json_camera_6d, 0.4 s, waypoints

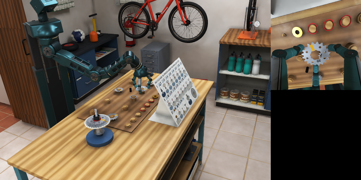R 42 -13 1699, 7 89 44, -94 20 -27, 79, tips 0 -47 152, 41 24 152, -41 24 152. Base. Camera 849, -7 -89 -45
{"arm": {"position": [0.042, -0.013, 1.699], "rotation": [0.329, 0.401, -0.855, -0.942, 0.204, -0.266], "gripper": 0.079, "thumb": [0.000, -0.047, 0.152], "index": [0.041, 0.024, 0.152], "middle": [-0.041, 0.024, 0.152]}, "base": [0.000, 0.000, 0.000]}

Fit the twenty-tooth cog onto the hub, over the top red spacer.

{"arm": {"position": [0.006, 0.019, 1.557], "rotation": [0.337, 0.399, -0.853, -0.939, 0.209, -0.274], "gripper": 0.064, "thumb": [0.000, -0.044, 0.152], "index": [0.037, 0.021, 0.152], "middle": [-0.036, 0.021, 0.152]}, "base": [0.000, 0.000, 0.000]}
